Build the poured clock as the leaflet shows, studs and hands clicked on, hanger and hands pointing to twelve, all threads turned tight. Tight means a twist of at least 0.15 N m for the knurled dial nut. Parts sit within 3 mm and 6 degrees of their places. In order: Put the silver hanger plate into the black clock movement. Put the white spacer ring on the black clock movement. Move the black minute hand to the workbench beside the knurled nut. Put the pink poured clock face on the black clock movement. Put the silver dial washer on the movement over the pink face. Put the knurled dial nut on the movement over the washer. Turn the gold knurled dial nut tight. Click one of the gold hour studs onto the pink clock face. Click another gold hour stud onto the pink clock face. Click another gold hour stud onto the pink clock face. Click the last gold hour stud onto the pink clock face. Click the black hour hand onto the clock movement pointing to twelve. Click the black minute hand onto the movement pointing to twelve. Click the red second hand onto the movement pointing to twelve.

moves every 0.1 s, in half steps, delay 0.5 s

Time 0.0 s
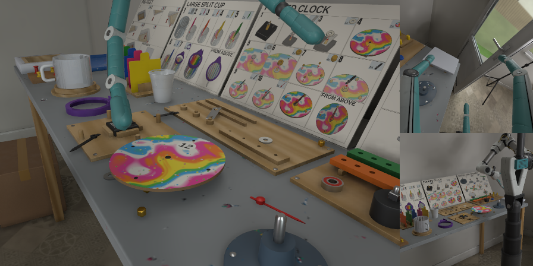C523 R503504309534549420410492457175t500404700i583548700m417548700e511408311

R496498501
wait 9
R497500505500498502500
R495506517505492507500
R488516540515478520500
R480526572526462534500e505504481
R467532607536442547500e508508474
R457530643546422555500e509512468
R444518674552402556500e510514464
R431496698558386553500e509508456
R419466708560376543500e510510452
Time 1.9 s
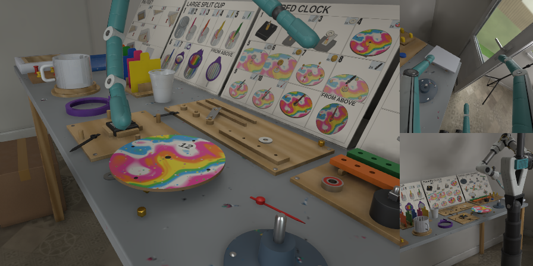C523 R502506312536554424413489451175t500404700i583548700m417548700e511408311

R412438705562374530500e509510446
R410414689560378516500e508510448
R415402662556390505500e508512448
R424402630548408496500e507510454
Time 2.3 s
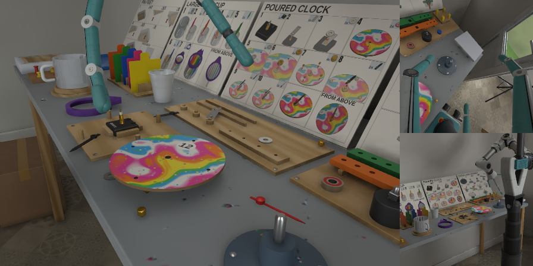C523 R497512336542579456444484419175t500404700i583548700m417548700e512410307

R440418593537432492500e508510462
R461442557525456494500
R479468530513476496500
hold
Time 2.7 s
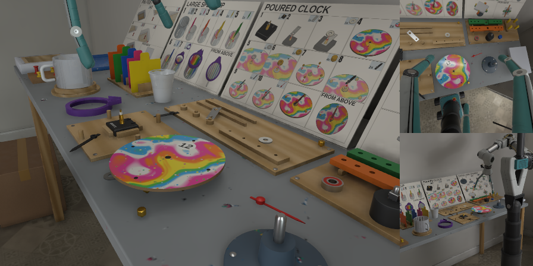C523 R484505370539592510507508401175t500404700i583548700m417548700e513411302

hold
hold
hold
hold
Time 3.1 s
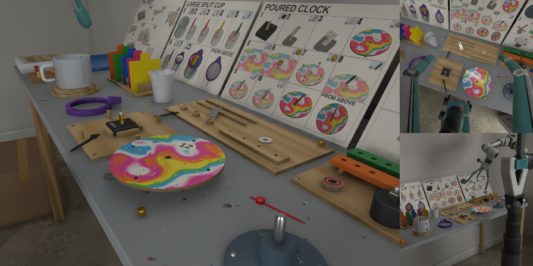C523 R475492387533586540541525413175t500404700i583548700m417548700e514411298

hold
R494498501
hold
R492496501
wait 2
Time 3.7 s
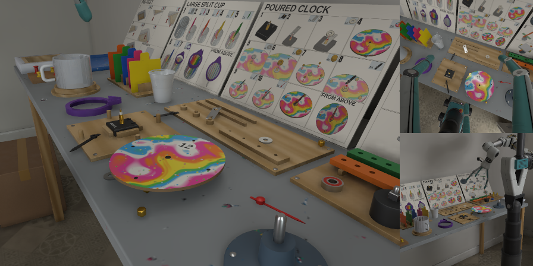C523 R475491388532585542544526414175t500404700i583548700m417548700e514411298

R496498501
hold
hold
R509514519500504502500t500504500i496498500m504498500
R523530539499508506500t500510500i491495500m509495500
